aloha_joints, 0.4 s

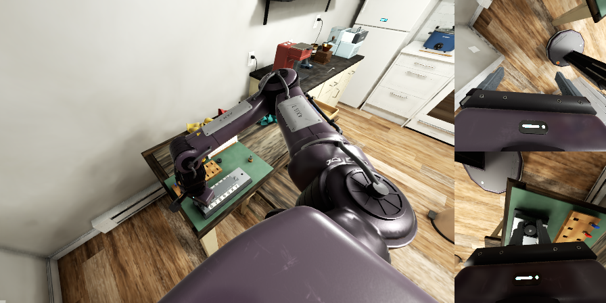R joints 94 41 -115 118 -69 -9 56, 378 -153 68, 0 -1 -100, 94 33 0, 26. L joints 154 38 -143 102 -76 44 89, 469 276 366, 0 0 -100, -74 -67 0, 110. Torso joints 842. Base. Head -42 48. Camera 115 -52 661, 50 -45 -74, -67 -75 0
[2.694, 0.658, -2.502, 1.787, -1.328, 0.765, 1.549, 1.00, 1.632, 0.720, -2.006, 2.059, -1.203, -0.149, 0.970, 0.24, 0.842, 0.000, 0.000, 0.000, -0.730, 0.835]

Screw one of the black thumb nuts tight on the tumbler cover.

[2.693, 0.658, -2.502, 1.787, -1.327, 0.764, 1.550, 1.00, 1.631, 0.726, -2.004, 2.061, -1.197, -0.152, 0.972, 0.00, 0.842, 0.000, 0.000, 0.000, -0.729, 0.835]
